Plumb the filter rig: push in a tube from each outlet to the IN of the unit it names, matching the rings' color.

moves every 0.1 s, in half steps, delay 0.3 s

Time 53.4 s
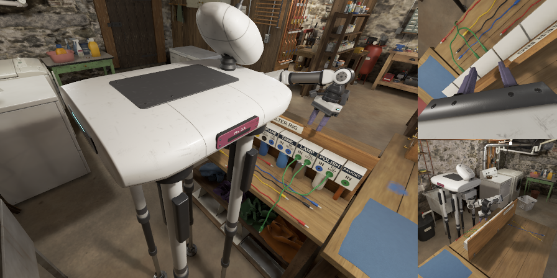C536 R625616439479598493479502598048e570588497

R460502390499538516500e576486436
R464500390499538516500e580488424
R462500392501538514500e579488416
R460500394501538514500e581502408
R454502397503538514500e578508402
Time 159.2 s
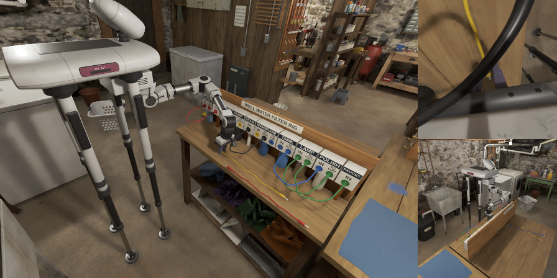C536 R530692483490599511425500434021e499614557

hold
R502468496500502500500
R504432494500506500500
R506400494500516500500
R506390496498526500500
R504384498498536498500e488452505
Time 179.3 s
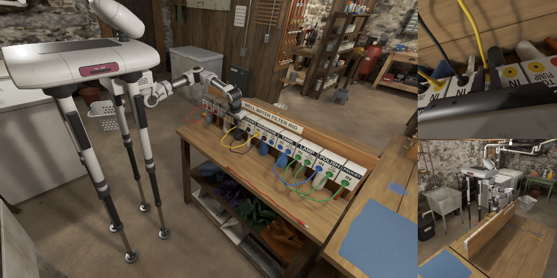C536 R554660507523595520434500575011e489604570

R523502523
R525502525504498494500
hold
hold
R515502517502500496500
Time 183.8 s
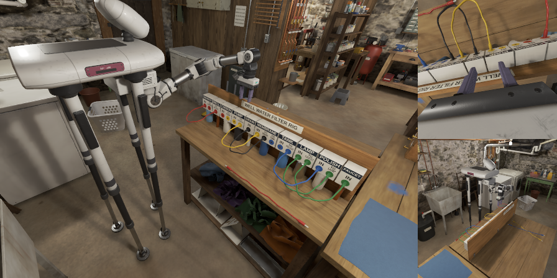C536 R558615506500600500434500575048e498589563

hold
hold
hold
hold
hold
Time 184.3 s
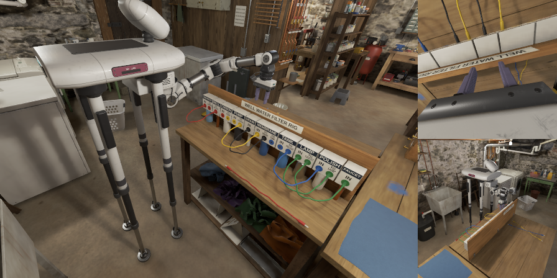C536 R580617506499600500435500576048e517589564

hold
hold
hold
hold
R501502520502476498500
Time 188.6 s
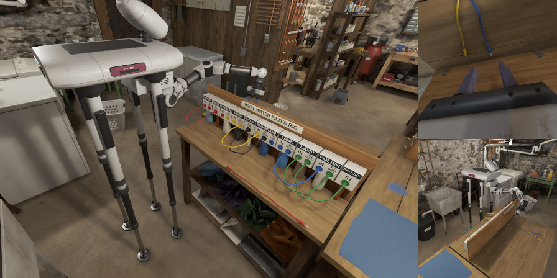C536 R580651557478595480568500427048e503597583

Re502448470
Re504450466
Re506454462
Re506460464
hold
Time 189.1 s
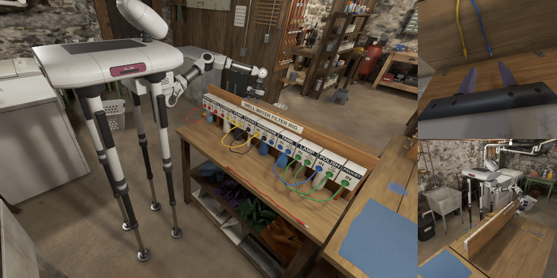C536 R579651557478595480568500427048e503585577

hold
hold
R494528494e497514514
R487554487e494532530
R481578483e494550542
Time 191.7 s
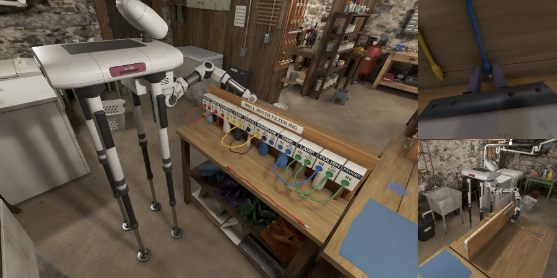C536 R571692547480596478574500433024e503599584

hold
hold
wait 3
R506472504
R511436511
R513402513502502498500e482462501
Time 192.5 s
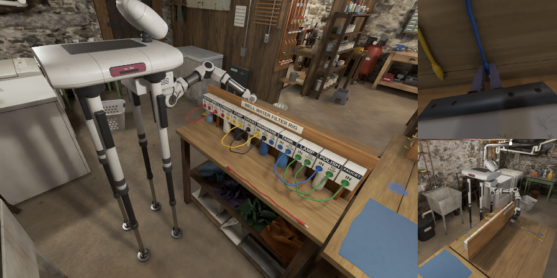C536 R571692547480596479574500433011e503599584

R507388510504504498500e478466505
R502382504504504496500e473478513
R498382502504504496500e471486516
R496382500504506496500e477490513
R496382500504506496500e486482503
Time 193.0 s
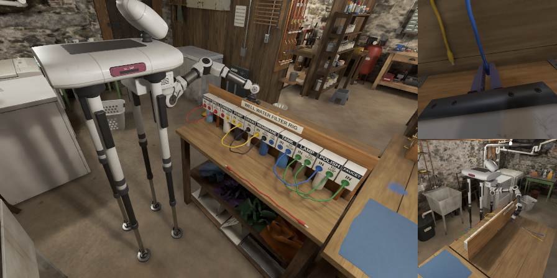C536 R573672549481596480573500432011e500593584

R498384500506506494500e488480499
R498384500506504494500e492476494
R496384500506504496500e495468488
R496382500504506496500e495454480
R496382498504506496500e494446472
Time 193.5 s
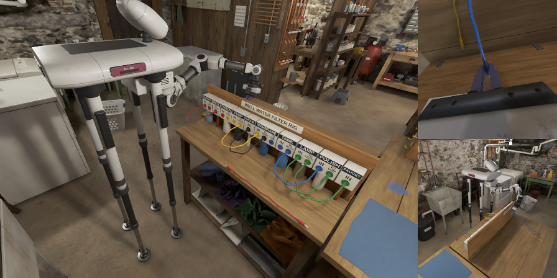C536 R572642549485598485570500429011e495588586

R498384498504506494500e496450470
R498384498504506492500e501470478
R500382498503504486500e497472484
R504384498496504470500e480482503
R508382496491504451500e457490522
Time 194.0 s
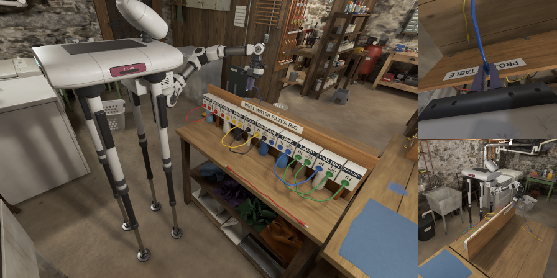C536 R571612548489599490567500426011e493578581

R508380496485504441500e448496531
R508378494485502441500e458508532
R511376491485504441500e464510528
R511376485487506439500e477516525
R510378472491514439500e491520518
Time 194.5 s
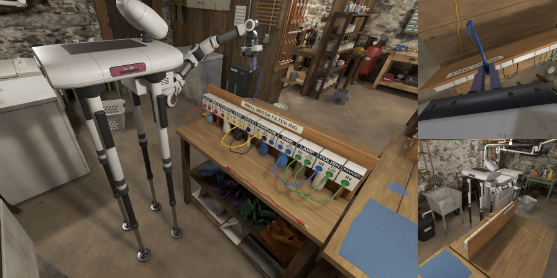C536 R572586547518597485561477424011e487573582

R506386456497524440500e501518512
R508408428509540446500e510512501
R505434404521552453500e527504487
R504470388532560464500e541506478
R503498384538562474500e552504469
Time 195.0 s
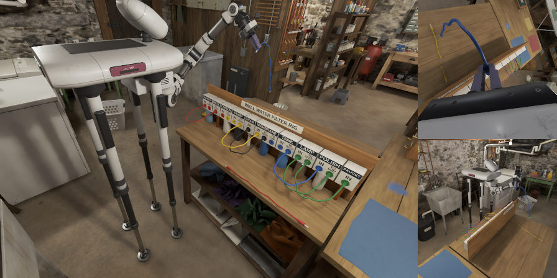C536 R574555542561574472532445423011e482577587

R501522384541562482500e558502461
R499534384543564486500
R500540386545566487500
R500542386545568487500
R498542388543568484500
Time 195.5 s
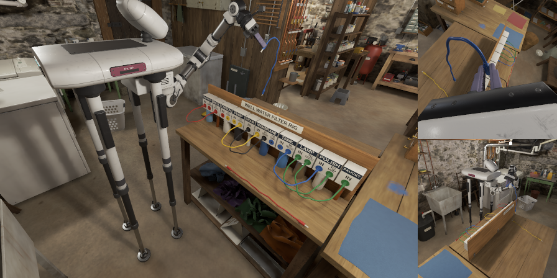C536 R574549512561566457469469410011e493577581

R498540388541568484500
R498540388539570484500
R500540388537570482500
R500540388535572482500
R500540390535572482500e549506405
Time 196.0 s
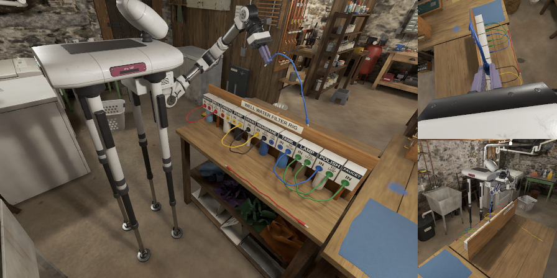C536 R574559484543577453421507439011e507576566

R498540390533574482500
R500540390531576480500
R500538390529576480500
R500538390529576480500
R502540392529578482500
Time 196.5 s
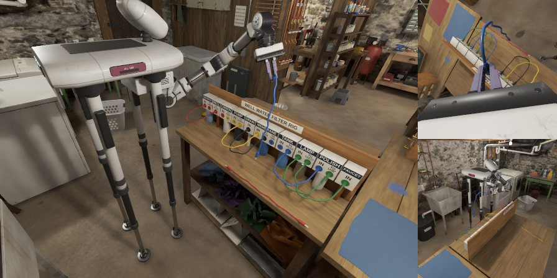C536 R574570456525586456405530503011e520576543

R502544396527576484500
R501560412529568490500
R500576432532554496500
R500590464532532504500
R499590488530514506500
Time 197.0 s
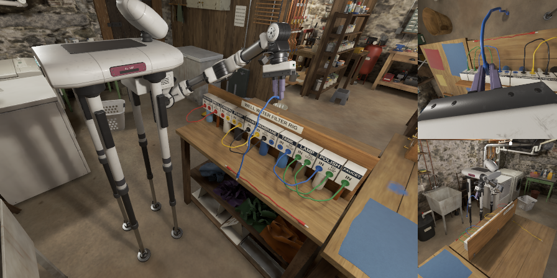C536 R574579431514593465430534563011e524577512

R500560504518504505500
R500524504
hold
R498498500500500500500
hold
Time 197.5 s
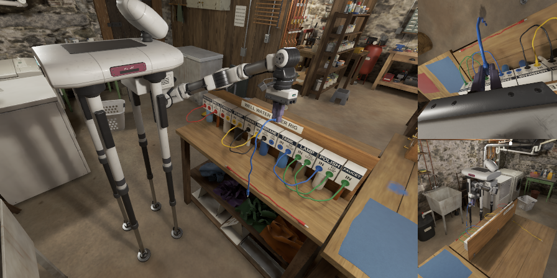C536 R574598423505599486450514585011e524582495

R500510502502500500500
R505546512512498505500
R511584525520496507500
R520606535520492509500
R524606543514490505500
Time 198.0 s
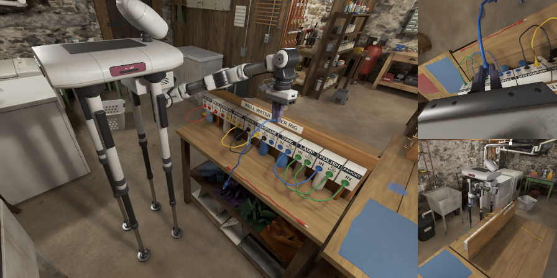C536 R574600423505599488450513586011e524582496

R521606545510488497500
R516608543513488487500
R508610537517486477500
R506606534522484473500
R512592535519486475500
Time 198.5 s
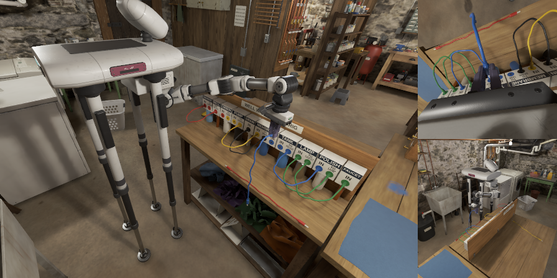C536 R579626432503600502443500582011e530593502

R524578535515490483500
R534558532509494490500
R540544528
R543534526500500498500
R543532526
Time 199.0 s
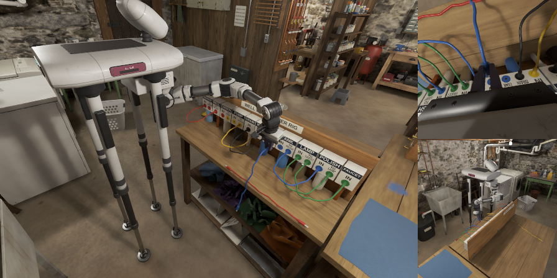C536 R583649441521596519434500575011e533601512

R539530524
R533526522
R521514513
R508504504
hold
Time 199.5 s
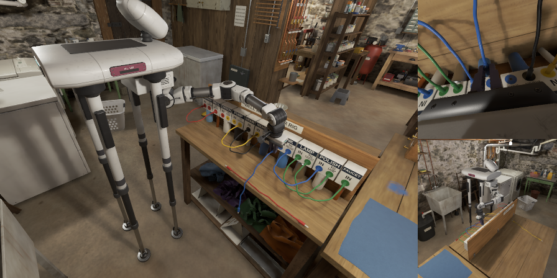C536 R592658447522596519434500575011e534605514

hold
hold
hold
hold
hold
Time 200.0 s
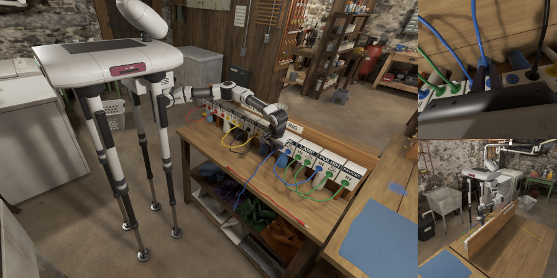C536 R595659449522596519434500575011e534606515

R511498511
R523498519
R525498521
R519500515502500498500
R515500515
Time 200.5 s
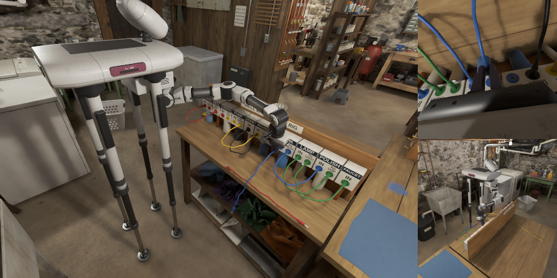C536 R596659450522596519434500575011e534606515

R513500513
hold
R506500506
hold
hold
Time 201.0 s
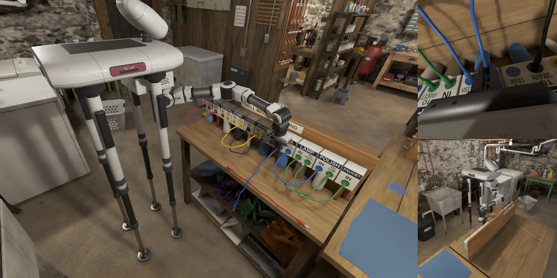C536 R600659454522596520434500575011e534606516

R509500511
R515500515502500498500
R519500519502500496500
R519500519
R521502523504498494500
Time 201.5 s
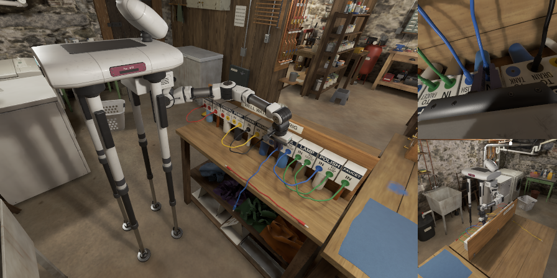C536 R600659454522596519434500575011e534606516

R524502527
R528502530
R532502534504498494500
hold
hold
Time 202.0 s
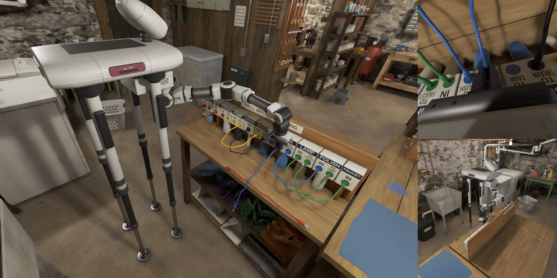C536 R601659455522596520435500576011e534607516

hold
R519502521504498494500
R511502515502498496500
R504502506500498498500
R498500500
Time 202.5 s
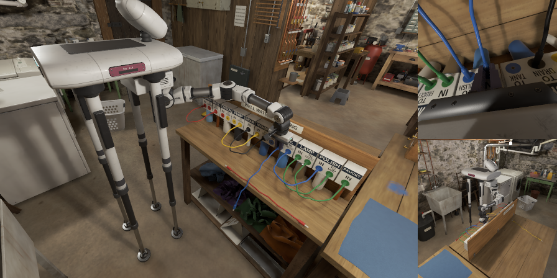C536 R602659455522596519435500576011e534607516

R496500498500498500500
hold
hold
R498500502500500502513
R500500502
hold
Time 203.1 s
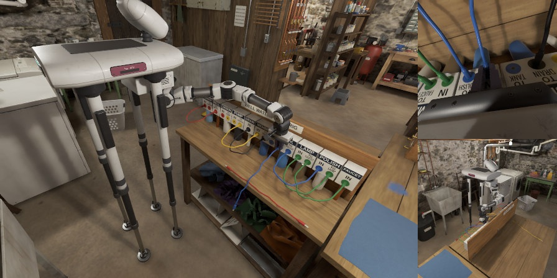C536 R602659455523596519434500575011e535606516

R500500500500498500500
hold
hold
hold
hold
R487474489498496502500
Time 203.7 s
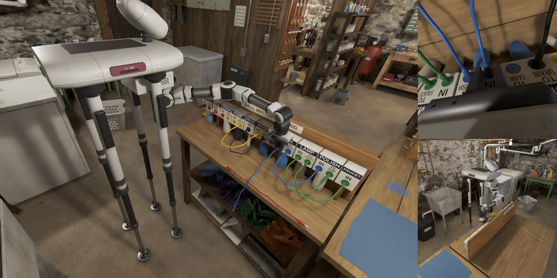C536 R602659455522596519434500575024e534607516

R471450476496488504524
R450448457489468509500
R437470446483448515500
R433492442479436517500
R435504444477434515500
R439514444473434513500
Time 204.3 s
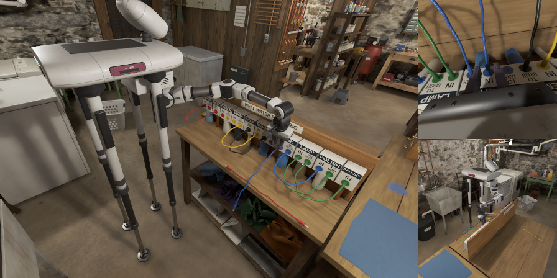C536 R597652451517597518427501568028e534603514

R443522447471434508500
R449534449472434504500
R453542451472434502500
R457548453470434498500
R459550454470432496500
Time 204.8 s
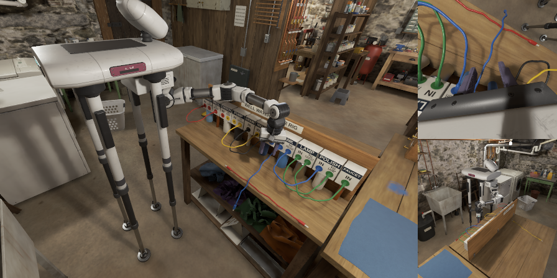C536 R580654435500600499401501512048e534607513

R460554456472432492500e500538538
R462554456473434488500e501536524
R464554458475434487500e501534514
R464550458477434485500
R466554462479434481500
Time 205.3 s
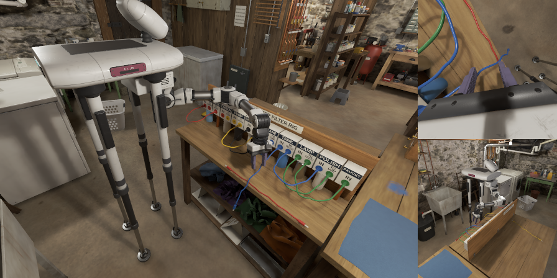C536 R569667424512597477410501456048e535616523

R466556464481434479500
R466554466483432477500
R466552466487432475500
R466552468491432473500
R466552470494434472500
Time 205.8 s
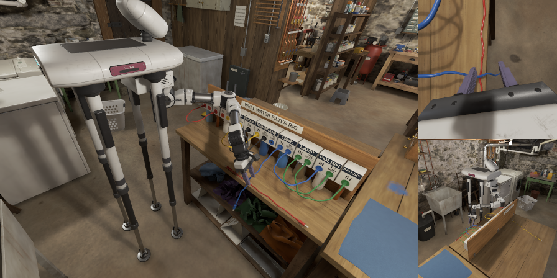C536 R561680414542587475448500414048e536623521

R463554474498434472500
R461554476502432472500e456520357
R459554476506432472500e439498340
R459552476510434471500e421496343
R461552478511438475500e404514352
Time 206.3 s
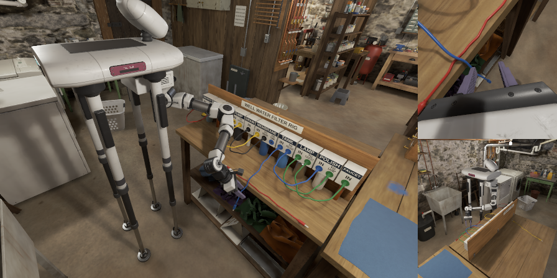C536 R552694406569572503504500400048e532632495

R461554482511440477500e391542372
R473562488509450480500
R486578499509464486500
R503582510506480492500
R513572515502492498500
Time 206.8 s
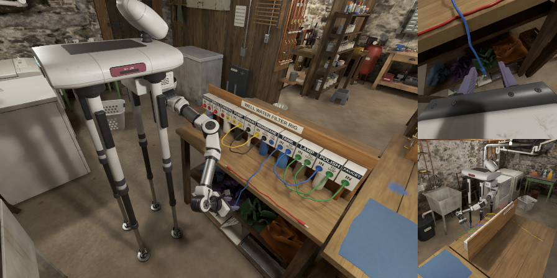C536 R542707401570554547556500417048e511636458

R513544513
R508520504
hold
hold
hold
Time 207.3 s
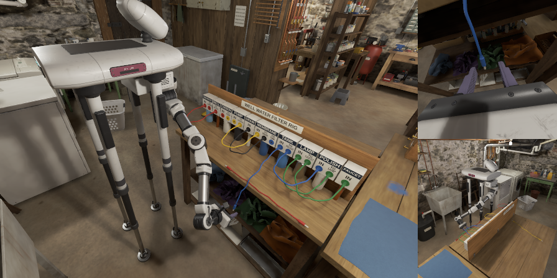C536 R542722403565549558566500425048e494652448

R505504518502502500486
R510508533504502502500
R518512539504502502500
R522514531
R523516525502500500500
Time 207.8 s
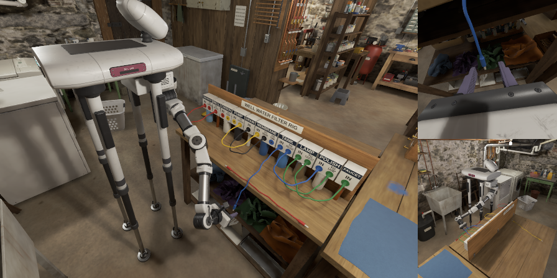C536 R543723403566549557566500425048e495652449

R519514519
R511510513
hold
hold
R500500500500500500466
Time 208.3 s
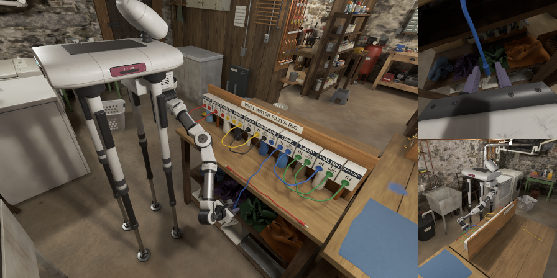C536 R548727412566548558565503424034e502652454

hold
hold
hold
hold
hold
hold
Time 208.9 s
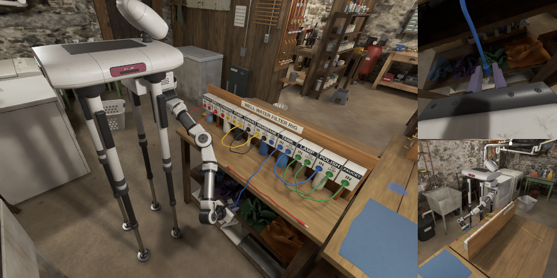C536 R548727412566548558565503424016e502652455

hold
R492468492500502500500
R483436481498506502500
R481406475496516506500
R485396477493528510500
R495386482489542515500
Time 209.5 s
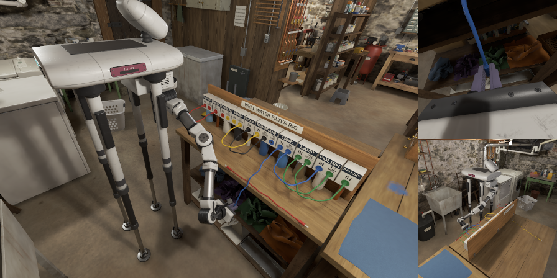C536 R548725412566548558565503424011e503651455

R499384484489554521500
R501384488491562526500
R499386488492564528500
R499386488494564528500
R497384486496564528500
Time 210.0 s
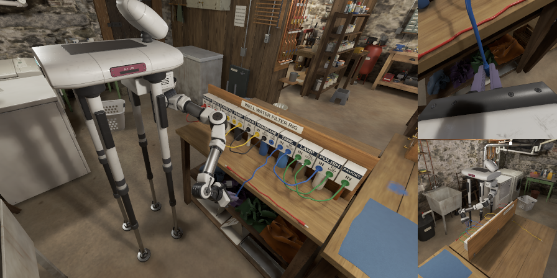C536 R545697406574560529535503406011e520629467

R495384488500564528500
R495384490502564528500
R496388494507566526500
R500394500509566527500
R509406513513566525500
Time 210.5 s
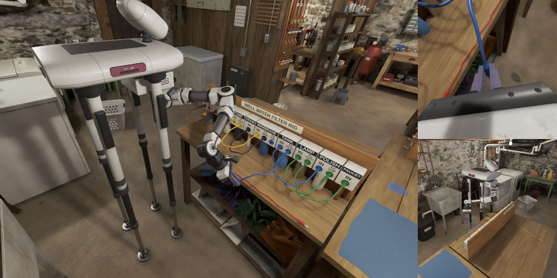C536 R544671403564576492485503401011e531605492

R519420525515566523500
R530438542519566521500
R539454556521566519500
R550472573523566515500
R559486584525566511500
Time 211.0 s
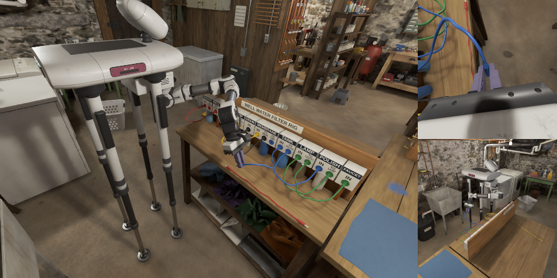C536 R545645406531591471430502429011e532596512

R567496592528566510500
R571500594528566508500
R573502598528566504500
R573504598528566500500
R573504598528566496500
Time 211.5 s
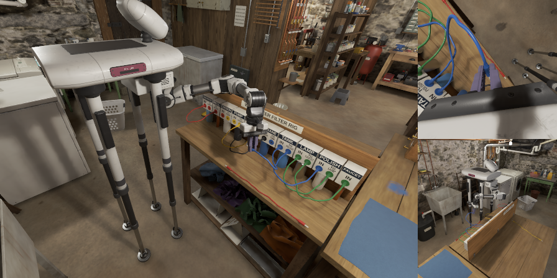C536 R559639426505598482402501479011e533599522

R573508592528566494500
R564526578527566489500
R549550559527566487500
R532580536525564483500
R521594519521560483500
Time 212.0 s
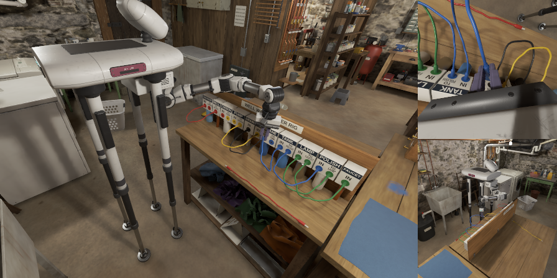C536 R577640450502600505406500535011e532599525

R523580517513542489500
R529550524506522494500
R521520519
R508506506500502498500
hold
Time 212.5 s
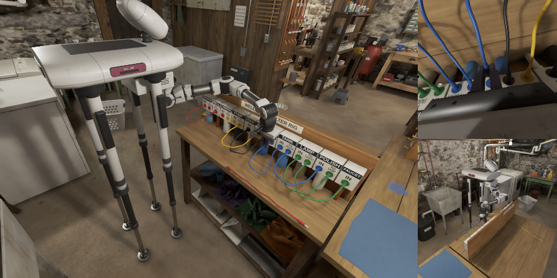C536 R584658458518597517431500573011e533603529

hold
hold
R504496502498500502500
R506494504498500504500
R508496506
R508498508
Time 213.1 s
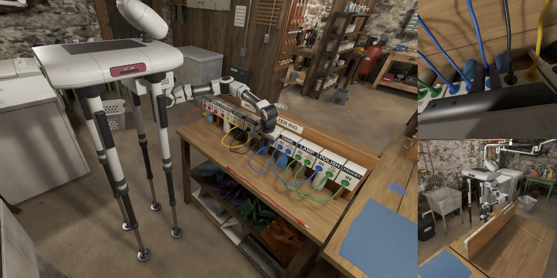C536 R587660460520596518434500575011e533605530

R511500511
R513500511
R513500513
R511500513
R510500509
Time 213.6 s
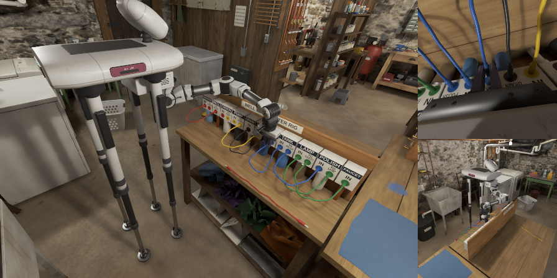C536 R589660462518597517434500575011e533605531

hold
hold
R511500511502500496500
R515502517
R519502521502500496500
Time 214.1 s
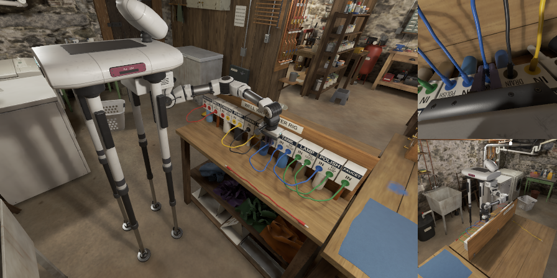C536 R591660463518597516434500575011e533605531

R517502521
R521502523504498496500
R524502527504498494500
R528502530
R530502534506498492500
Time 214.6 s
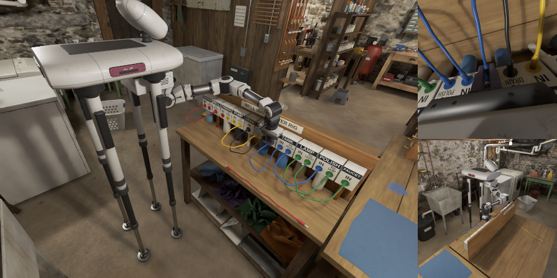C536 R592660464518597516435500576011e533605532

R528502532
hold
hold
R521502521504496496500
R513502515502496496500
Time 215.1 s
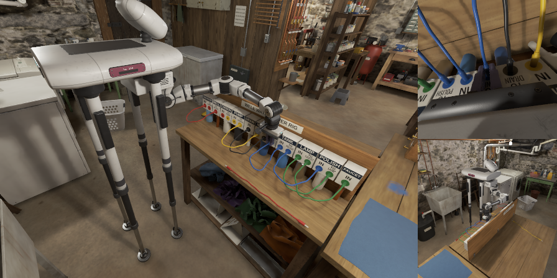C536 R593660465519597516435500576011e533605532

R506502506500496498500
R500502500500498500500
R498502500
hold
hold
R500502502500500500513
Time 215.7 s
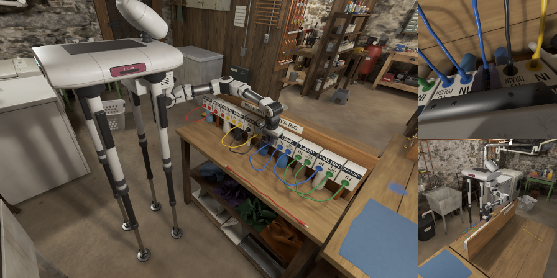C536 R593660465518597515434500575011e533605532

R502502502
hold
hold
hold
hold
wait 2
